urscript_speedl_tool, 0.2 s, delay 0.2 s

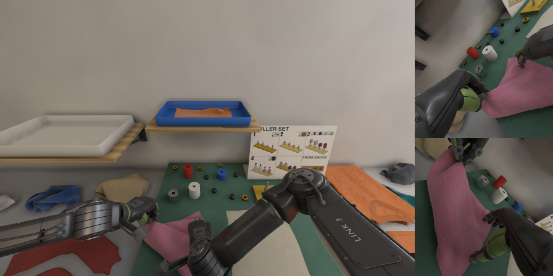R -39 586 242, 0 99 11, -22 -10 97, 83, tips 15 -1 126, 21 96 126, 4 99 126, -12 96 122, -27 94 107. L -196 509 272, 1 100 3, -34 3 -94, 0, tips 15 -53 119, 22 -58 126, 4 -56 125, -12 -50 122, -28 -52 109. Base. Head 0 32. Camera 612, 0 52 85, 100 0 0

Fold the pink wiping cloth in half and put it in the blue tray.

speedl(in_tool([-0.003, 0.030, 0.002, 0.14, 0.07, 0.00]), a=5) # right
rq_move(48) # right
set_thumb([-0.001, 0.012, -0.002]) # right
set_index([0.000, 0.000, 0.000]) # right
set_middle([-0.001, -0.010, -0.005]) # right
set_ring([0.000, -0.013, 0.000]) # right
set_little([-0.002, -0.009, 0.005]) # right
speedl(in_tool([0.000, 0.000, 0.000, 0.00, 0.00, 0.00]), a=5) # left
rq_move(255) # left
set_thumb([0.000, 0.000, 0.000]) # left
set_index([0.000, 0.000, 0.000]) # left
set_middle([0.000, 0.000, 0.000]) # left
set_ring([0.000, 0.000, 0.000]) # left
set_little([0.000, 0.000, 0.000]) # left
set_base([0.000, 0.000, 0.00])
set_head([0.00, 0.00])
